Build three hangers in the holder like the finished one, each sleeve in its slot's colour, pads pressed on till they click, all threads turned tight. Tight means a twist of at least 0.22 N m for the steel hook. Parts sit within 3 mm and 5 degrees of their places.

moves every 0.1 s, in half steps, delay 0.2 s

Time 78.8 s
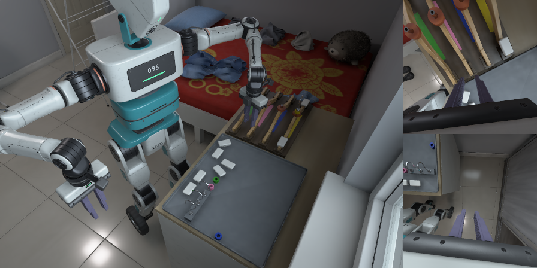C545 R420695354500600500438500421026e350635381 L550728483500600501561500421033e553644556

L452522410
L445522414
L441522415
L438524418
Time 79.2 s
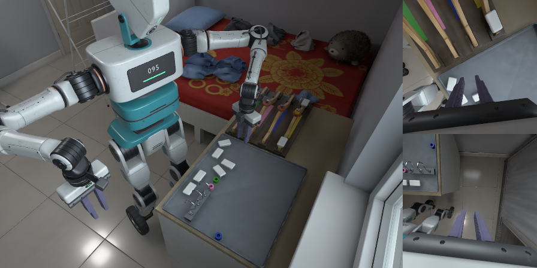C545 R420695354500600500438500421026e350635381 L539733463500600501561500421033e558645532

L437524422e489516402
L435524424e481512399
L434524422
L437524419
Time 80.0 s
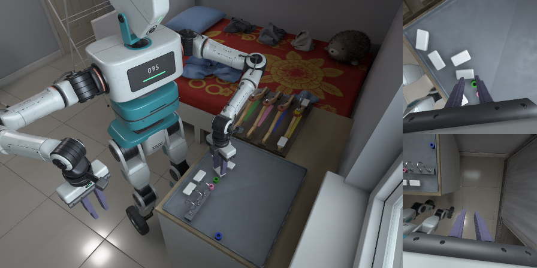C545 R420695354500600500438500421026e350635381 L514743429500600501561500421033e550653493

hold
hold
hold
hold
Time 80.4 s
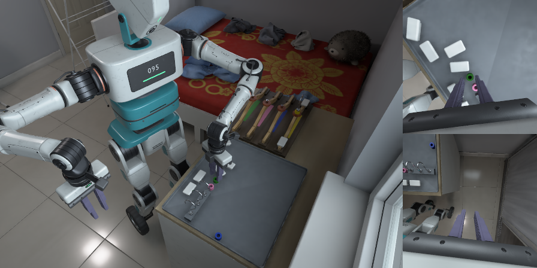C545 R420695354500600500438500421026e350635381 L511745424500600500561500421033e546655487

L501516499
L501532499
L500536500e496514498
L501530501e494510494
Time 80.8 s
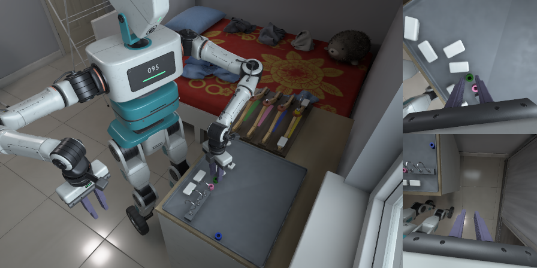C545 R420695354500600500438500421026e350635381 L511748424500600500561500421033e546657487

L500520500
hold
hold
L500500500500500500467
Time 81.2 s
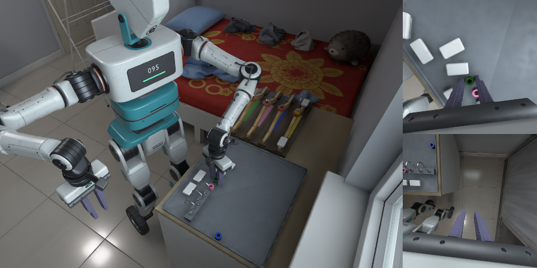C545 R420695354500600500438500421026e350635381 L511753424500600500561500421033e545659486

hold
hold
hold
hold
hold
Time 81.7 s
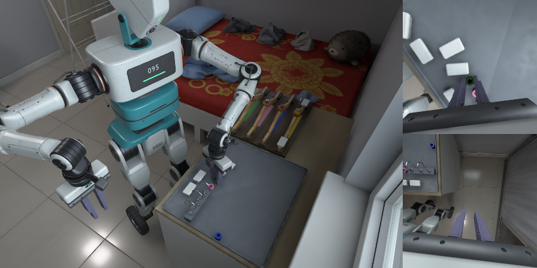C545 R420695354500600500438500421026e350635381 L511753424500600500561500421022e545659486

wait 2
L501478504
L504456510
L519446529
L534446547
L553454558
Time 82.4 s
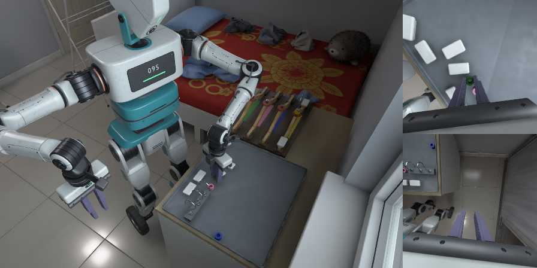C545 R420695354500600500438500421026e350635381 L512746426500600500561499421022e548655490

L565464562e534470576
L575472561e531470584
L582478560
L582482560
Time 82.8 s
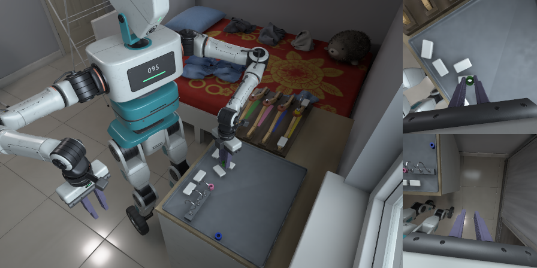C545 R420695354500600500438500421026e350635381 L525737439500600499561499421022e556648507

L581482558
L578482564
L574484568
L568484574e497488583
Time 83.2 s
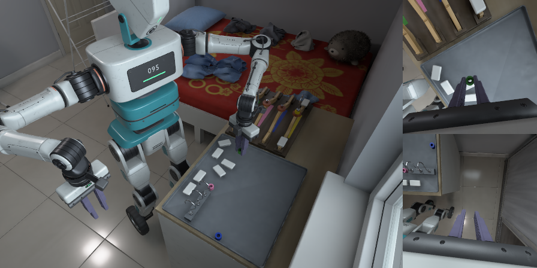C545 R420695354500600500438500421026e350635381 L543732452500600500561500421022e559646526

L561484580e491488583
L548486587e485494589
L536488593e478498593
L523488597e471500594
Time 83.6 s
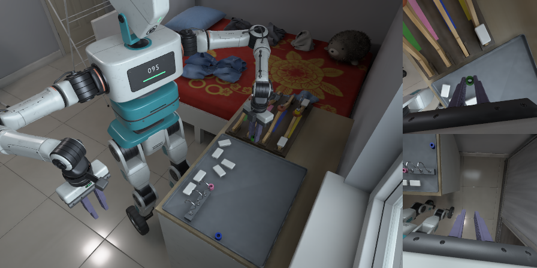C545 R420695354500600500438500421026e350635381 L556729467500600499561500421022e557644541

L512488599e460502594
L502488600e451504594
L494490603
L488490600
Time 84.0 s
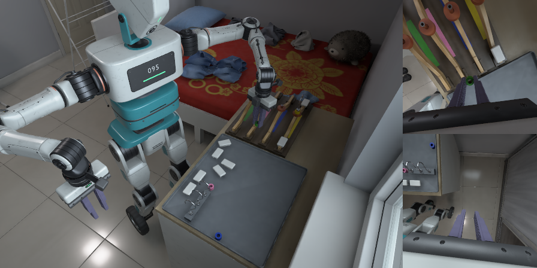C545 R420695354500600500438500421026e350635381 L561726492500600499561499421022e547644568

L485490600
L487492602e418510579
L489494599e417514569
L495494588e425514552
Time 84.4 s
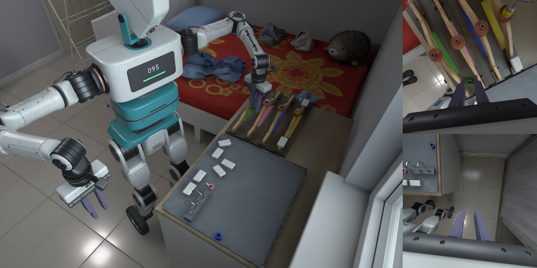C545 R420695354500600500438500421026e350635381 L558724514501600499561499421022e530646587

L500494575e438508537
L506496558
L509496541
L508496526
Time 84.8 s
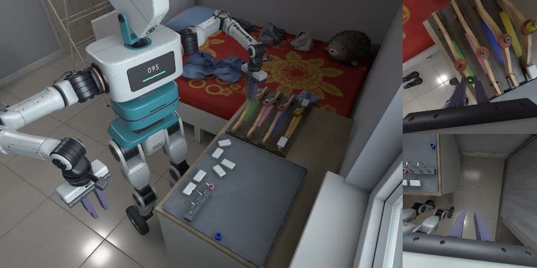C545 R420695354500600500438500421026e350635381 L557722531500600499561499421022e518648595

L504498516
L503500509
hold
hold
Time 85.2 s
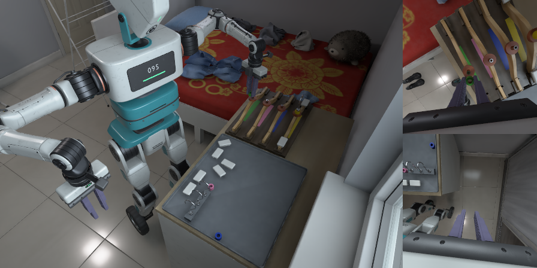C545 R420695354500600500438500421026e350635381 L559722538500600500561500421022e513648598

hold
L507502504
L515504510
L517508512
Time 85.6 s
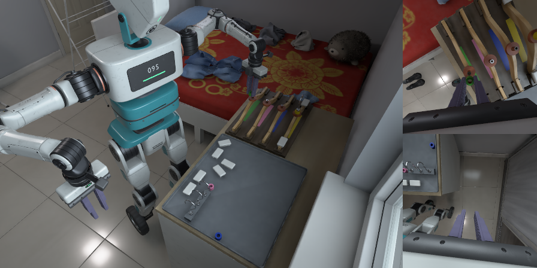C545 R420695354500600500438500421026e350635381 L559722538500600500561500421022e513648598

L513510510
L507510504
L501508501
L500508500
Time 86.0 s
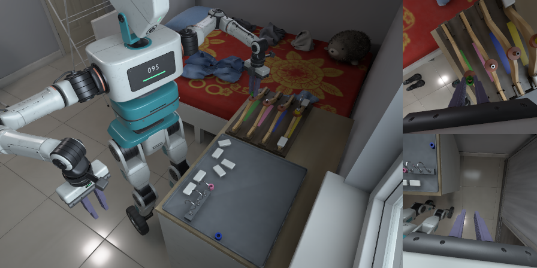C545 R420695354500600500438500421026e350635381 L562724541500600500561500421022e513647597

L500508500
hold
hold
hold
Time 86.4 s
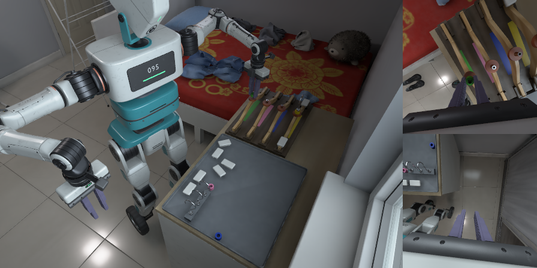C545 R420695354500600500438500421026e350635381 L562725541500600500561500421022e514647597

L500510500
L500520500500500500511
L500516500
L500506500
hold
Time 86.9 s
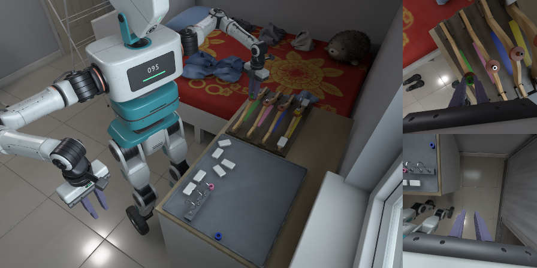C545 R420695354500600500438500421026e350635381 L562728541500600500561500421022e514647597

hold
hold
hold
hold
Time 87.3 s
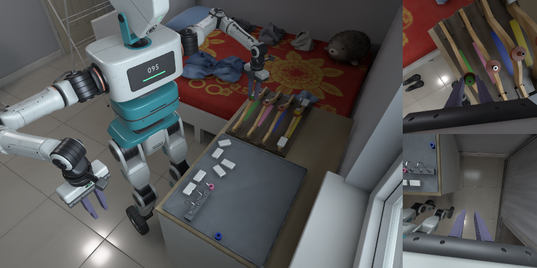C545 R420695354500600500438500421026e350635381 L562728541500600500561500421033e514647597

hold
L499480496
L496460490e500504500
L488458467e513504493
L480468442e533504482
L481484416e559498466
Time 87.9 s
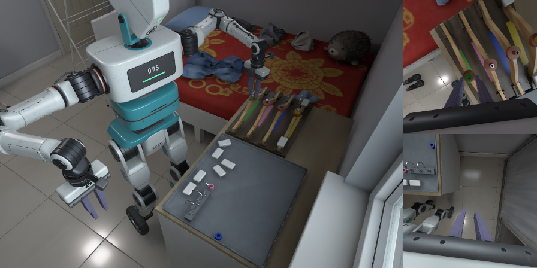C545 R420695354500600500438500421026e350635381 L561723539500600500561500421033e514647597

L481498402
L484504396
L487510396
L487514396
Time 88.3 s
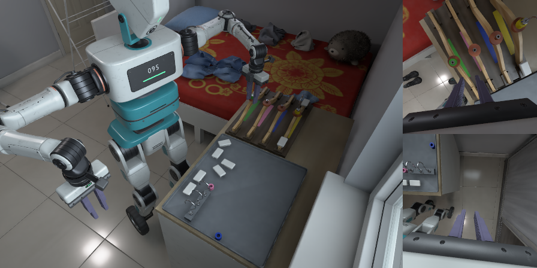C545 R420695354500600500438500421026e350635381 L557720517500600500561500421033e531646587

L487514396
L485516398
L479518398
L474518400e549496403
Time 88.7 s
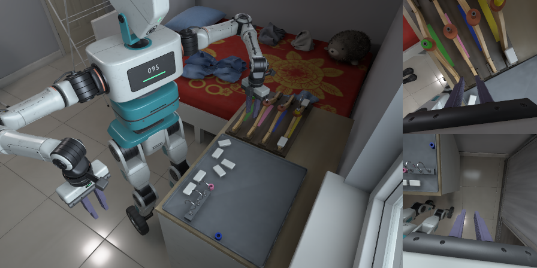C545 R420695354500600500438500421026e350635381 L554723497500600501561500421033e544644573

L470520402e540496400
L464522404e530500399
L457522409e522502399
L451522411
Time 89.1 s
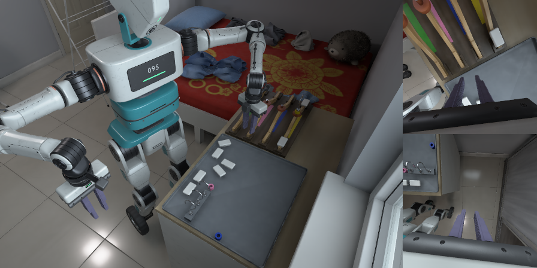C545 R420695354500600500438500421026e350635381 L547728472500600501561500421033e557644544

L445522414
L439522417
L435522421
L432522424
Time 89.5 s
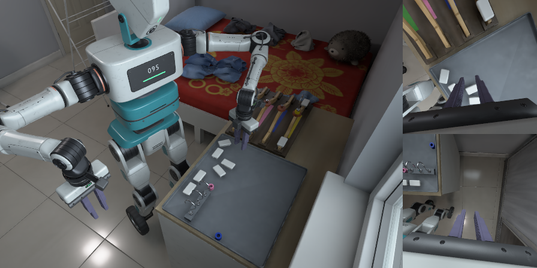C545 R420695354500600500438500421026e350635381 L537733455500600501561500421033e559646526

L432524424e476514406
L432524424
L434522425
L435524424
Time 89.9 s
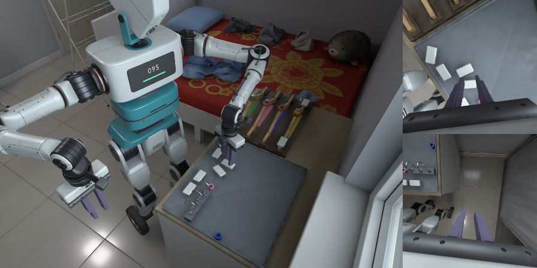C545 R420695354500600500438500421026e350635381 L520739435500600501561500421033e553651499

L441524424
L453520434
L470516451e466508455
L488508473
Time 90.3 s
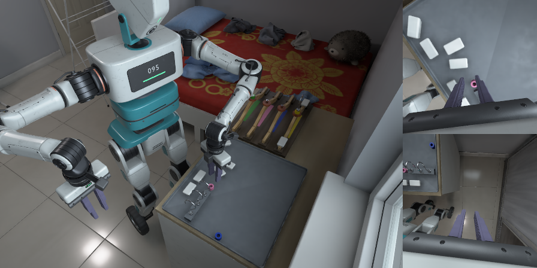C545 R420695354500600500438500421026e350635381 L507744419500600501561501421033e543656481

L497502491
hold
hold
L501516501
